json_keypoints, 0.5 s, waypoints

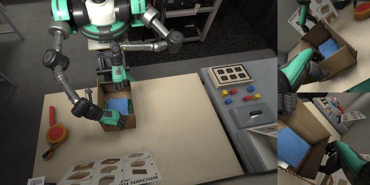R 642 -12 959, 14 0 -99, 2 100 0, 46, tips 15 16 124, 21 77 125, 4 77 125, -12 78 121, -28 79 109. L 401 29 949, -11 1 -99, -99 4 11, 30, tips 15 -24 124, 21 -69 126, 4 -70 125, -13 -70 121, -27 -72 109. Base. Camera 924 60 1711, -50 9 -86, 17 98 0
{"right": {"points": [624.4, -12.1, 1077.9, 641.0, -45.2, 959.2, 642.2, 20.6, 959.2], "thumb": [15.1, 16.2, 124.2], "index": [21.3, 76.6, 125.2], "middle": [4.3, 77.4, 125.0], "ring": [-12.3, 77.7, 121.4], "little": [-27.6, 79.5, 109.4]}, "left": {"points": [413.4, 27.7, 1068.5, 375.5, 29.8, 951.9, 425.6, 27.6, 946.5], "thumb": [14.9, -24.0, 124.2], "index": [20.9, -69.4, 125.8], "middle": [4.0, -69.6, 124.9], "ring": [-12.6, -70.1, 121.4], "little": [-27.1, -72.4, 109.2]}, "base": [0.0, 0.0, 0.000]}

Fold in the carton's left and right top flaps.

{"right": {"points": [613.5, -11.3, 1081.2, 629.3, -45.0, 962.4, 632.1, 21.0, 962.4], "thumb": [15.3, 16.1, 124.2], "index": [21.0, 77.7, 125.2], "middle": [4.3, 77.6, 125.1], "ring": [-12.3, 78.1, 121.4], "little": [-27.8, 79.8, 109.4]}, "left": {"points": [423.4, 27.7, 1066.1, 385.6, 29.7, 949.5, 435.6, 27.6, 944.1], "thumb": [15.1, -24.5, 124.5], "ring": [-12.6, -69.7, 121.3]}, "base": [0.0, -0.1, 0.000]}
